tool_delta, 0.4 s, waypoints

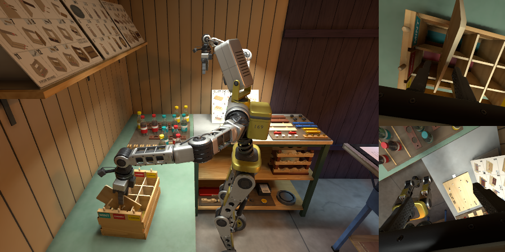R 113 317 1502, 0 100 0, 23 0 97, 110. L -280 667 651, -16 99 2, 10 0 100, 40. Base. Camera 826, 0 45 89, 100 0 0

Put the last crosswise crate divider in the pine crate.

R500500500 L524500469500529500500 B500500500
